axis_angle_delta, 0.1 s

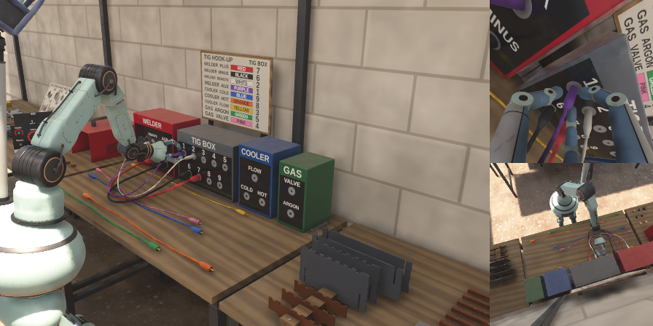R 638 170 155, 96 -2 -28, 13 -86 49, 30, tips 0 -24 146, 18 11 146, -21 12 146. Base. Camera -529 -1393 782, 68 66 -33, 70 -71 1

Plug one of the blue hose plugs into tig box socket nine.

position: 0.0 0.0 0.0; gripper: 3.2; thumb: 0.0 0.0 0.0; index: 0.2 0.1 0.0; middle: 0.0 0.0 0.0
base: 0.0 0.0 0.0
